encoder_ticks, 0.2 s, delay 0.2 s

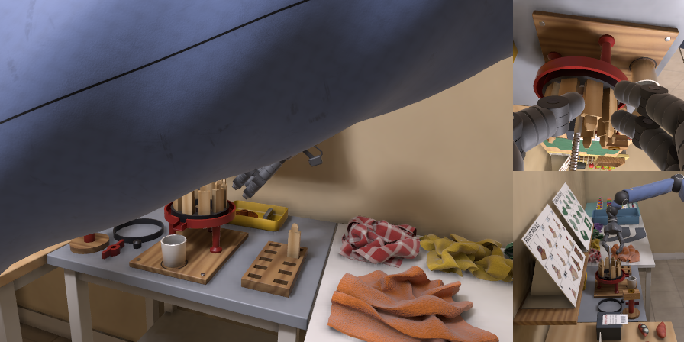R joints 126 46 -120 103 -49 51 -37, 724 -144 186, -20 59 -78, -94 -34 -2, 25, tips 0 -25 177, 15 23 178, -15 23 178. Torso joints 453. Base. Camera 141 -581 395, 79 56 -24, 59 -81 3
3484,2574,687,3225,1494,2631,1630,25,0,-25,177,15,23,178,-15,23,178,453,0,0,2048

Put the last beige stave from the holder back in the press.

3476,2564,611,3130,1446,2684,1505,25,0,-25,177,15,23,178,-15,23,178,453,0,0,2048
